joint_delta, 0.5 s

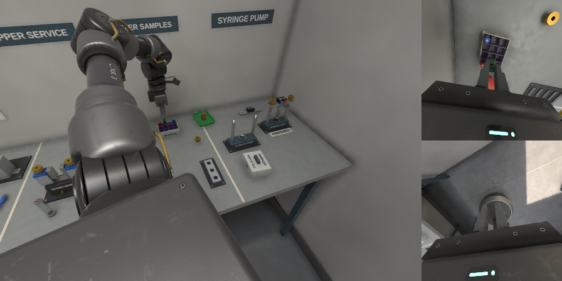R joints 128 33 -119 114 -71 25 9, 485 -247 233, 0 0 -100, -36 -93 0, 16. L joints -11 107 -28 67 -59 30 63, 268 805 102, 0 0 -100, -17 -99 0, 13. Torso joints 691. Base. Head 60 42. Camera 92 73 593, 37 64 -67, 87 -50 0

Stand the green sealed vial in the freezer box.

R500499500499500500500500 L490485507499508487503497 B500500500
